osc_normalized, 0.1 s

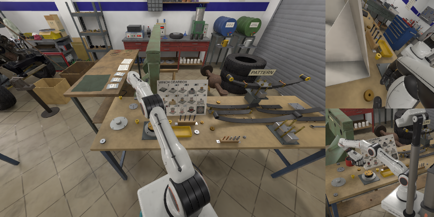R 683 -66 55, 1 0 -100, -94 -33 0, 22, tips 24 36 154, 24 97 157, 9 62 105, -14 57 94, -31 55 84. Base. Camera 18 121 720, 66 -31 -69, -42 -91 0

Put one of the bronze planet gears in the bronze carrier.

[0.008, -0.001, -0.010, 0.000, 0.000, 0.000, 0.68, 0.000, 0.000, 0.000, 0.000, 0.000, 0.000, 0.000, 0.000, 0.000, 0.000, 0.000, 0.000, 0.000, 0.000, 0.000, 0.000, 0.000, 0.000]
